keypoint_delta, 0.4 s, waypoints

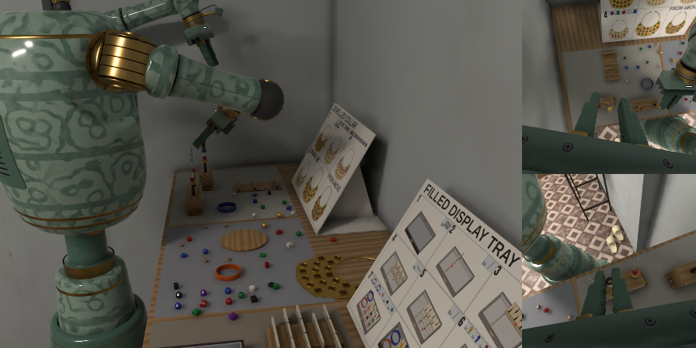R -199 388 1442, -71 71 3, 6 2 100, 10. L -160 183 1643, 37 92 -10, -24 0 -97, 26. Base. Camera 591, -1 32 95, 100 4 0

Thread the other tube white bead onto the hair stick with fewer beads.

R501502539500501512502501502 B500500500
